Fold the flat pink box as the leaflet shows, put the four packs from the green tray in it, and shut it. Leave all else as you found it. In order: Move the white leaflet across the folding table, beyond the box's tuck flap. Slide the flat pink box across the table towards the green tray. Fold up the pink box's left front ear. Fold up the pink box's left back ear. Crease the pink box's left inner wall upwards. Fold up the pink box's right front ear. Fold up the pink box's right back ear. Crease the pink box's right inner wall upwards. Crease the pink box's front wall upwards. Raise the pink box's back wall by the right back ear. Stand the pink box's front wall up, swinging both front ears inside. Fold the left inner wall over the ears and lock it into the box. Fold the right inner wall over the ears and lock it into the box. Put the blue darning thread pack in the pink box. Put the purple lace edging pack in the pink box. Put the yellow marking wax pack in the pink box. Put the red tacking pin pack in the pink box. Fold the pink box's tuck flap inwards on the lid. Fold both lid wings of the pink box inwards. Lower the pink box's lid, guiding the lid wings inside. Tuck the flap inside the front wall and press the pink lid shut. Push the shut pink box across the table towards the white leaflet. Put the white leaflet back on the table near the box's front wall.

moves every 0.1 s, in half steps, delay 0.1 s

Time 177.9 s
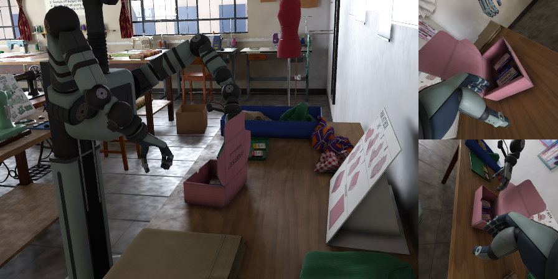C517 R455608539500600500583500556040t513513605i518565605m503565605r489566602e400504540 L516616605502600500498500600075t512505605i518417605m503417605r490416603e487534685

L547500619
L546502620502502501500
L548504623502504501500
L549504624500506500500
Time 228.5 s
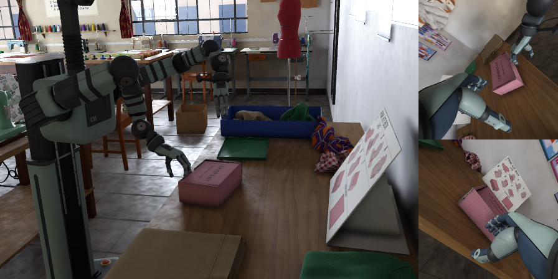C517 R468633586519598491590479462052t512507604i517572605m503572605r489572602e432541566 L503590628502600493496507600080t512511603i518412605m503410606r489410602e466552704

L405460553508472501500e445490565
L403460552508472503500e440484561
L410464549508476503500e445482548
L443478529504486501500e465490528
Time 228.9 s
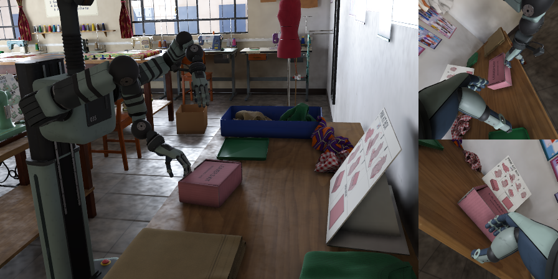C517 R468633586519598491590479462052t512507604i517572605m503572605r489572602e432541566 L484582640502600499476502597080t512511603i518412605m503410606r489410602e454551719

hold
hold
hold
hold
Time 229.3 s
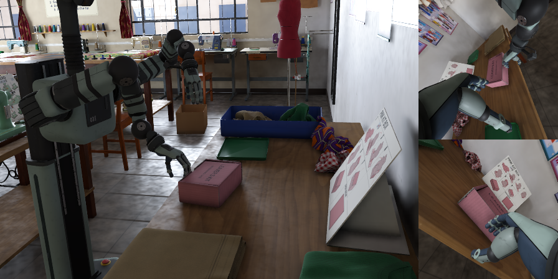C517 R468633586519598492590479462052t512507604i517572605m503572605r489572602e432541566 L480580642502600500472501596080t512511603i518412605m503410606r489410602e450550722

hold
hold
R496498499 L497498497
R497500497 L497498497
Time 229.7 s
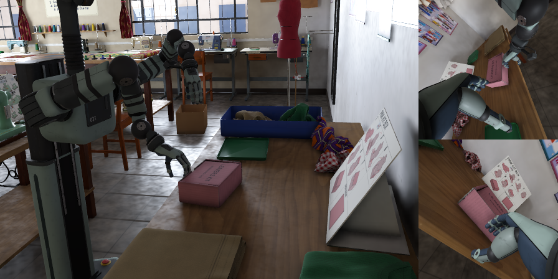C517 R468633586519598491590479462052t512507604i517572605m503572605r489572602e432541566 L479580642502600500472501596080t512511603i518412605m503410606r489410602e450550722

hold
hold
R499498497
R510500491e498492495
R526500482500498500500e493484491
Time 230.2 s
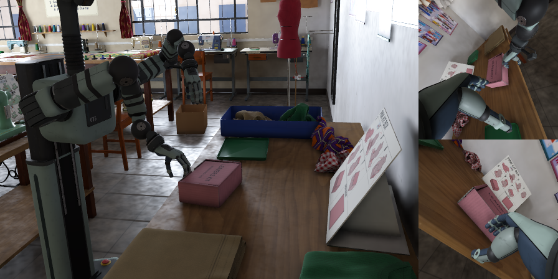C517 R468633586519598492590479462052t512507604i517572605m503572605r489572602e432541565 L479580642502600500472501596080t512511603i518412605m503410606r489410602e450550722

R541500474e494490481
R552500472
R561500471
R563500472
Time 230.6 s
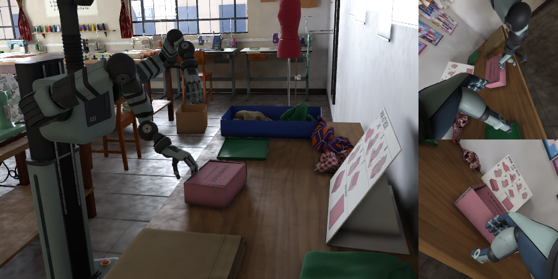C517 R476633581519598491590479462052t512507604i517572605m503571605r489572602e431539562 L479580642502600500472501596080t512511603i518412605m503410606r489410602e450550722

R564498470
R563498472
R563498472
R563498472m500502500
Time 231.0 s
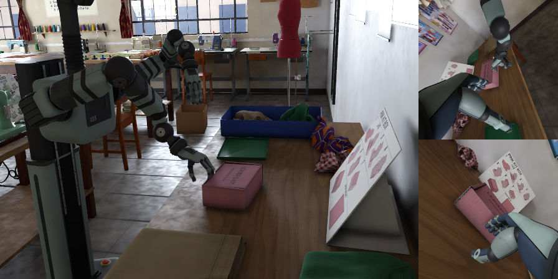C517 R490633575519598492590479462052t512507604i517572605m503571605r489572602e431540556 L479580642502600500472501596080t512511603i518412605m503410606r489410602e450550722

R562500469
R563500472
R563498472
R563498473
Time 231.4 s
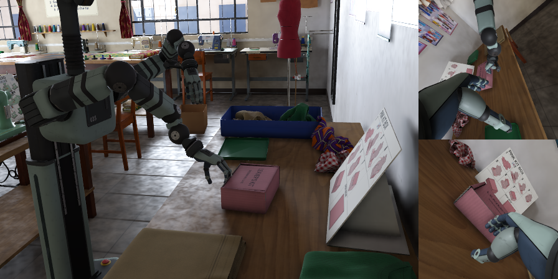C517 R503633570519598492590479462052t512507604i517572605m503572605r489572602e432544554 L479580642502600500472501596080t512511603i518412605m503410606r489410602e450550722

R563498472m500501500
R556494475m500501500
R517476487m499500500
R476454502501500503500m499500500
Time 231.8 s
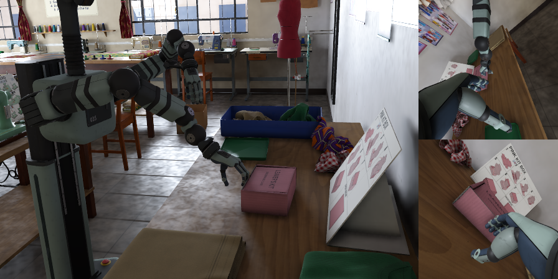C517 R517633564519598492590480462052t512507604i517572605m503572605r489572602e434549555 L479580642502600500472501596080t512511603i518412605m503410606r489410602e450550722

R462424499504500508500m500499500e475442474
R467406486507500511500m501500500
R470402472506500513500
R464408464506500513500
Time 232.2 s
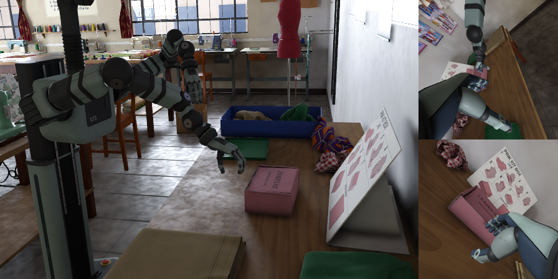C517 R512619563515599494591484462052t512507604i517572605m503572605r489572602e429539551 L479580642502600500472501596080t512511603i518412605m503410606r489410602e450550723

R457418453504500512500
R451424442503500510500
R448430437504500508500
R446432436504500508500
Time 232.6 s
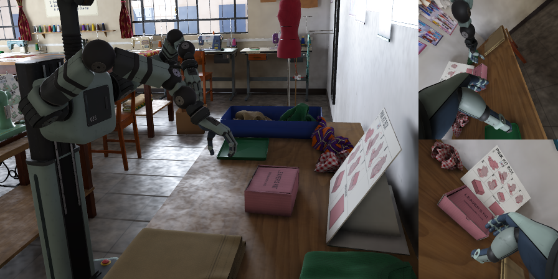C517 R503602554507600497592493462052t512507604i517572605m504572605r489572602e419526543 L479580642502600500472501596080t512511603i518412605m503410606r489410602e450550723

R446432436504500508500
R449436441504498508500
R468458463
R486484485501500503500
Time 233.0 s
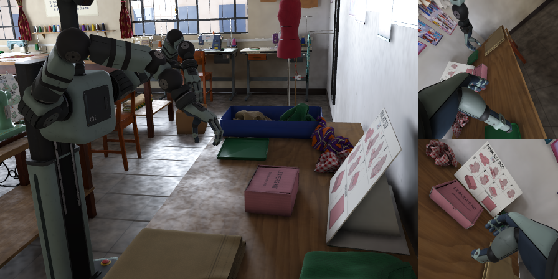C517 R492588542502600500593498462052t512507604i517572605m504572605r489572602e406518534 L479580642502600500472501596080t512511603i518412605m503410606r489410602e450550723

hold
hold
hold
hold
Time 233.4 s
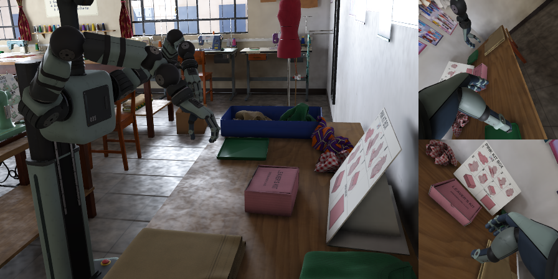C517 R491586540500600500593500462052t512507604i517572605m504572605r489572602e404517533 L479580642502600500472501596080t512511603i518412605m503410606r489410602e450550723

R496494499 L496494499
R498482499e504490499 L496482499e503484497
R498466499e505472498 L498466499e503466497
R498452499e504458499 L496452499e503452497
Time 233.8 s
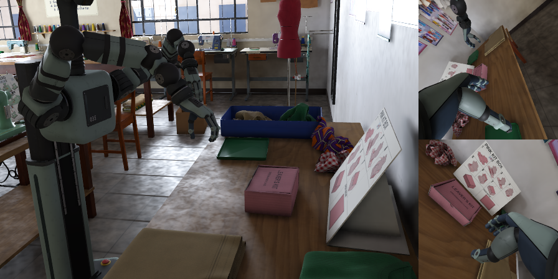C517 R491585540500600500593500462052t512507604i517572605m504572605r489572602e404516533 L479578642502600500472501596080t512511603i518412605m503410606r489410602e450549722

R496444501e501452503 L496444499e503448497
R496444501e501454504 L496444499e504448495
R496452499e503458503 L498452499e503454497
R498456499e504460501 L498456499e503456497
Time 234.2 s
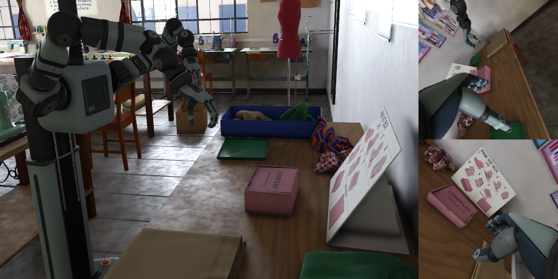C517 R491574540500600500593500462052t512507604i517572605m504572605r489572602e403507533 L479567642502600500472501596080t512511603i518412605m503410606r489410602e450539722

R498458499e504460501 L498458499e503456499
R498460499e504460499 L496458499e503456499
R496468499e507464498 L496468499e502462501
Re507480498 L496484499e502478501
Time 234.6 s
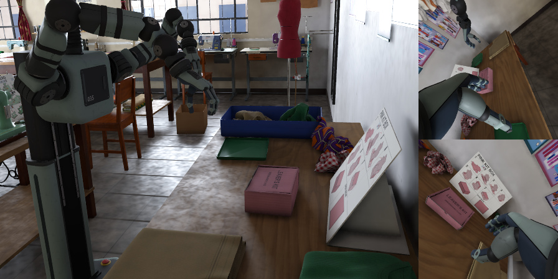C517 R491566540500600500593500462052t512507604i517572605m504572605r489572602e404498533 L479559642502600500472501596080t512511603i518412605m503410606r489410602e450530722

hold
hold
L498496499
hold
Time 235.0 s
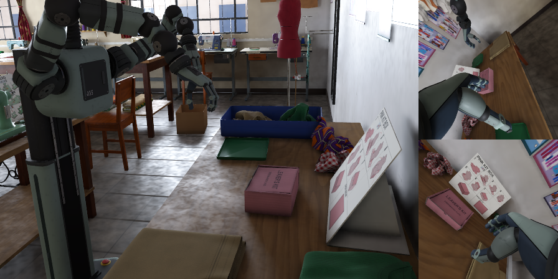C517 R491564540500600500593500462052t512507604i517572605m504572605r489572602e404495533 L479557642502600500472501596080t512511603i518412605m503410606r489410602e450527723

hold
B503500501
B510500502
B518500504
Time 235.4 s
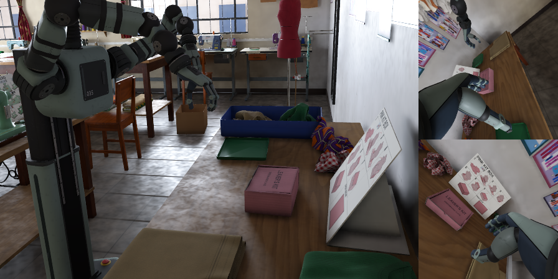C517 R491564540500600500593500462052t512507604i517572605m504572605r489572602e404495533 L479557642502600500472501596080t512511603i518412605m503410606r489410602e450527722

B526501506
B533501508
B539501509
B544501511
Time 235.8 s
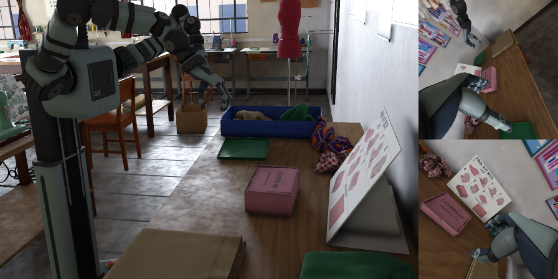C517 R502564538500600500593500464052t512507604i517572605m504572605r489572602e415495530 L488557640502600500471501596080t512511603i518412605m503410606r489410602e458527720

B549502512
B554502513
B556502513
B558502514
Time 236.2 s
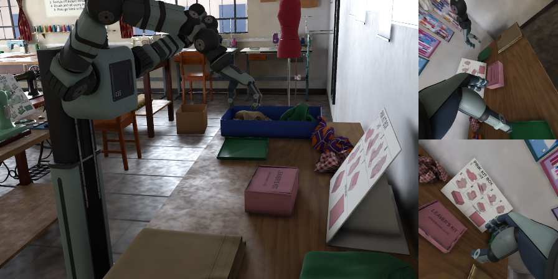C517 R523563536500600500594500467052t512507604i517572605m504572605r489572602e437495525 L506557638502600500467501595080t512511603i518412605m503410606r489410602e473527716

B559502514
B558502514
B556502513
B553501513
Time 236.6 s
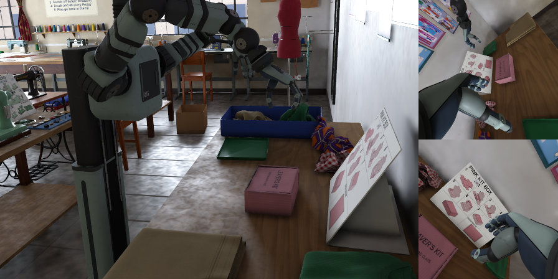C517 R550564534500600500596500471052t512507604i517572605m504572605r489572602e464495520 L529557635502600500464501593080t512511603i518412605m503410606r489410602e492527713

B551501512
B546501511
B540502509
B534501508
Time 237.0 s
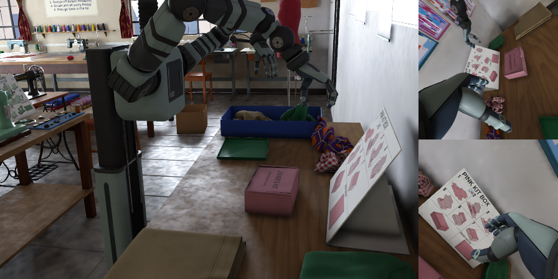C517 R573564534500600500597500474052t512507604i517572605m504572605r489572602e487495516 L549557633502600500460501592080t512511603i518412605m503410606r489410602e509527710

B527501506
B519500505
B511500503
hold
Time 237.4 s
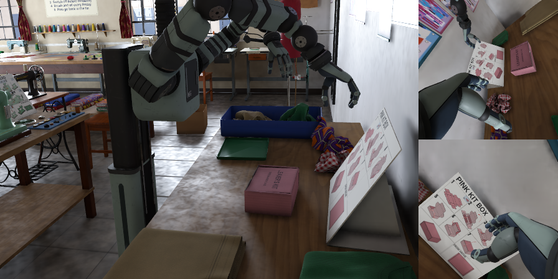C517 R586564534500600500597500476052t512507604i517572605m504572605r489572602e500495514 L560557633501600500459501591080t512511603i518412605m503410606r489410602e518527709

hold
hold
hold
hold
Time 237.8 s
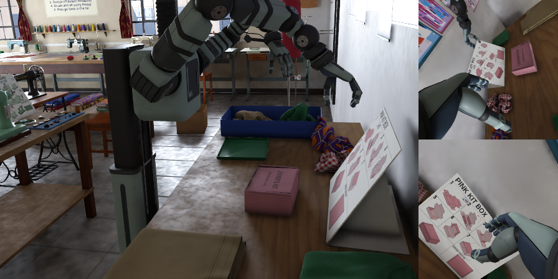C517 R586563534501600500597500476052t512507604i517572605m504572605r489572602e501495514 L560557633502600500458501591080t512511603i518412605m503410606r489410602e519527708

hold
hold
hold
hold
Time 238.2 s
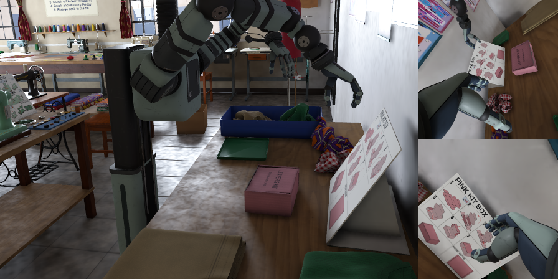C517 R587564534500600500597500476052t512507604i517572605m504572605r489572602e502495514 L560557633501600500458501591080t512511603i518412605m503410606r489410602e519527708

hold
R532504488499498497500t500501500m500499500r500499500
R567510479t500504500i500496500m500496500r500496500
R585514475499498497500t500505500i500495500m500495500r500495500
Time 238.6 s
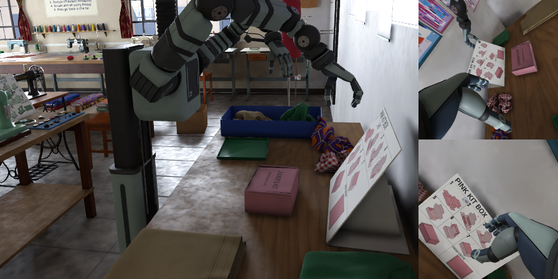C517 R589564533501600500597499477052t512507604i517572605m504572605r489572602e503496514 L560557633502600500458501591080t512511603i518412605m503410606r489410602e519527708

R583512474499498497500t500505500i500495500m500495500r500495500
R575512474498498499500i500498500m500499500
R567512473499498502500t501514498i500493499m500496499
R559514472502498505500t500501500i500499500m500498500
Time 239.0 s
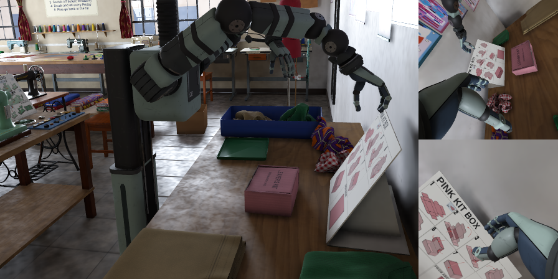C517 R607567528501600499598499478042t513512605i517567605m504567605r489567602e514505521 L561557633502600500458501591080t512511603i518412605m503410606r489410602e519527708

R552514474502500507500m500499500
R531508484501500504500
hold
hold
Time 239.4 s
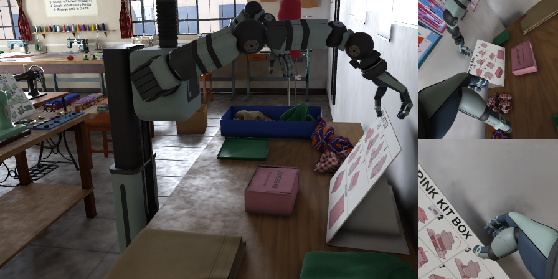C517 R618570524496600500598504479038t512514604i517565605m504565605r489566602e524518531 L560557633502600500458501591080t512511603i518412605m503410606r489410602e519527708

hold
hold
hold
hold
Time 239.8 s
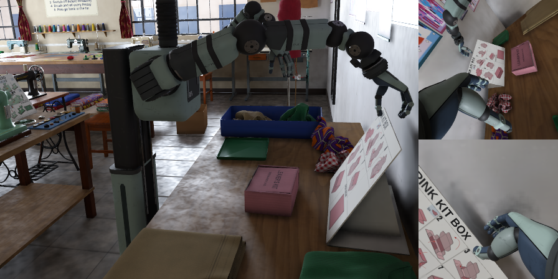C517 R618569523497600500598503479039t512514604i517565605m504565605r489566602e524518531 L560557633502600500458501591080t512511603i518412605m503410606r489410602e519527708

R497502497
hold
hold
hold
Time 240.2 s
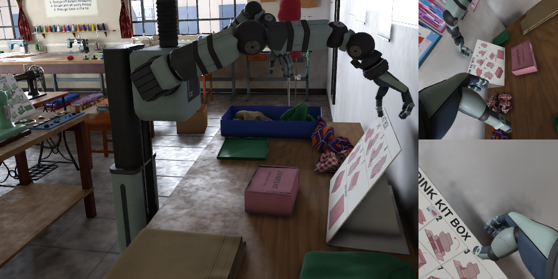C517 R618570523497600500598503479039t512514604i517565605m504565605r489566602e524518531 L560557633502600500458501591080t512511603i518412605m503410606r489410602e519527708

hold
R494526500502500505500t500503500i500496500m500497500r500497500
R491552501502500511500t500505500i500495500m500495500r500495500
R484560503502500513500i500495500
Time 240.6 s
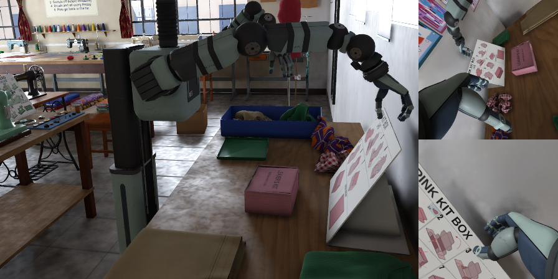C517 R617573523494600501598506479036t512515605i517563605m504564605r489565602e525519531 L560557633502600500458501591080t512511603i518412605m503410606r489410602e519527708

R480546503503500510500t500504500i500495500m500495500r500495500
R481526500502500505500t500504500i500495500m500495500r500495500
Rt500504500i500494500m500495500r500495500
Rt500504500i500494500m500495500r500496500
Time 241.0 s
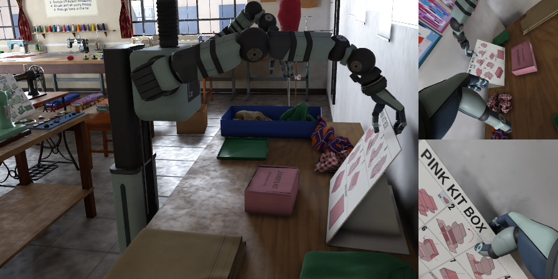C517 R615582524488599502597512479024t513520605i517557605m504557605r489558602e526523531 L560557633502600500458501591080t512511603i518412605m503410606r489410602e519527708

Rt500505500i500494500m500495500r500496500
R496500501i500494500m500495500r500496500
Rt500505500i500494500m500495500r500496500
Rt500505500m500495500r500495500
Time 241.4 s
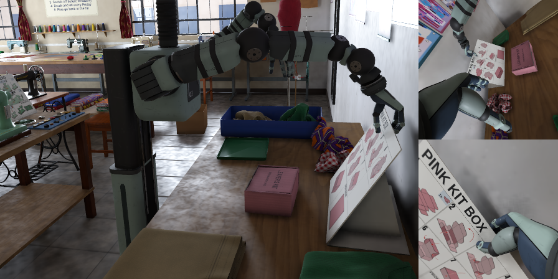C517 R615582524488599502597512479013t513525605i517550606m504551605r489553602e526523531 L560557633502600500458501591080t512511603i518412605m503410606r489410602e519527708

Rt500505500i500500499m500495500r500495500
Rt500505500m500495500r500495500
Rt500505500m500495500r500495500
Rt500505500m499500500r500495500
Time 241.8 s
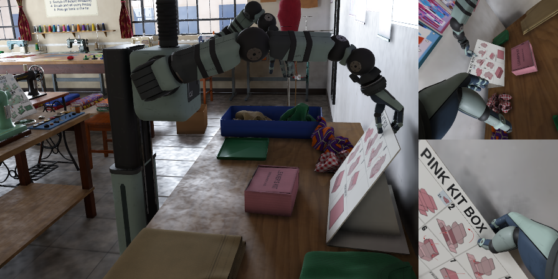C517 R615582524488599502597512479004t513531605i517549605m504546606r489547602e526523530 L560557633502600500458501591080t512511603i518412605m503410606r489410602e519527708

R492498499r500496500
R480490502499500502500t501512495i500495498m500495497r501498499
R466482505501502503500t503522489i500488496m501491496r501495498
R459478509501502503500t504529483i499484493m501489494r501493497
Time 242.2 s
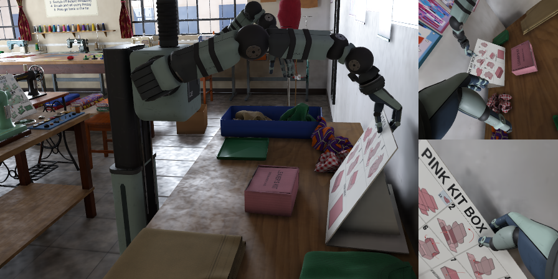C517 R613581525487599502597513479000t513535604i517548604m503546606r489546603e525521530 L560557633502600500458501591080t512511603i518412605m503410606r489410602e519527708

R456478510501500503500r501494497
R456478510501500504500m501489495r501494497
R458480511
R460480511501500503500t504526485r501496498
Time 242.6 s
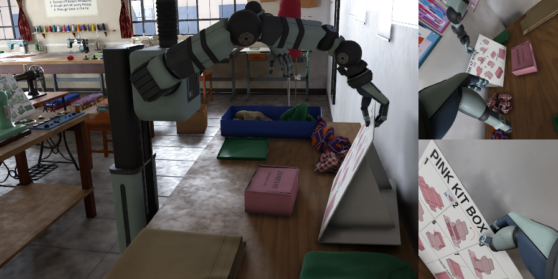C517 R604577527485599503597516479000t513536603i514546604m504545605r490544602e520512525 L560557633502600500458501591080t512511603i518412605m503410606r489410602e519527708

R461476509501500503500t503526485i503485493
R473458510501500503500
R488440511m500490494r500499500
R497430509
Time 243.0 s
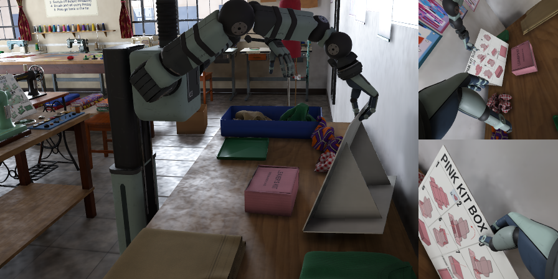C517 R598570529483599503596517479000t514536603i514546604m504544605r490542601e515505522 L560557633502600500458501591080t512511603i518412605m503410606r489410602e519527708

R497430509500498500500
R495430513
R493432519t502526485i503484492m501491495r500498499
R491442533500498500500
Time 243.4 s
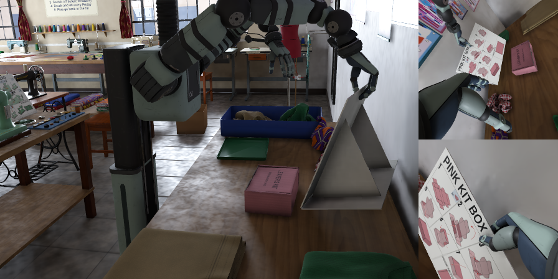C517 R598557532483599503597517480000t514536603i514546604m503544605r490542601e513500527 L560557633502600500458501591080t512511603i518412605m503410606r489410602e519527708

R489454549
R485470565500498500500
R483482571500498500500
R483490572
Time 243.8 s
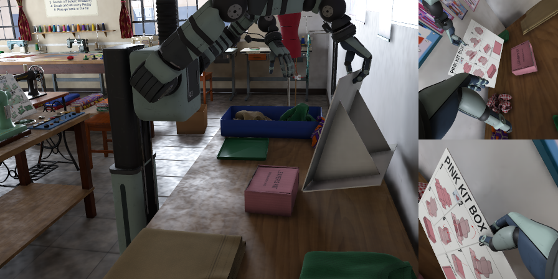C517 R596549543483598503597517482000t514536604i514546604m504544605r490541601e511497535 L560557633502600500458501591080t512511603i518412605m503410606r489410602e519527708

R483490572500498500500t500526485
R483490572502496501500
R484490569
R489492543
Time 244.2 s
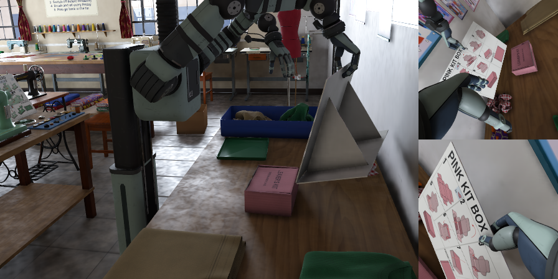C517 R594547559483598503597518484000t514536604i514546604m504544605r490541601e510495542 L560557633502600500458501591080t512511603i518412605m503410606r489410602e519527708

hold
hold
R495498496
hold
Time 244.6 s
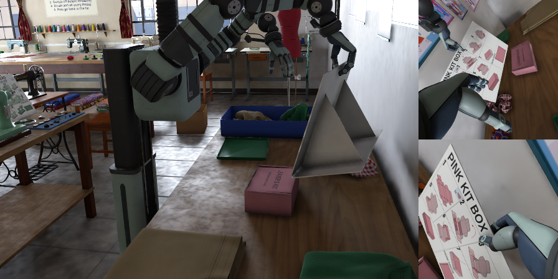C517 R593547562482598503597518484000t514536604i514546604m504544605r490541601e510494545 L560557633502600500458501591080t512511603i518412605m503410606r489410602e519527708

hold
Rt499526485i502483491 B495500500
B486500500
Ri501484492 B474500500
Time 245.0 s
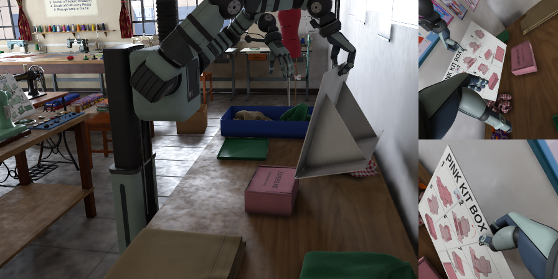C517 R593547563482598503597518484000t514536604i516546604m505543605r490541601e509494545 L560557633501600500458500591080t512511603i518412605m503410606r489410602e518527708

Ri499486494 B464500500
Ri499489495r501497499 B454500500
R490494499i499488494m499490495 B446500500
Ri500486493 B440500499
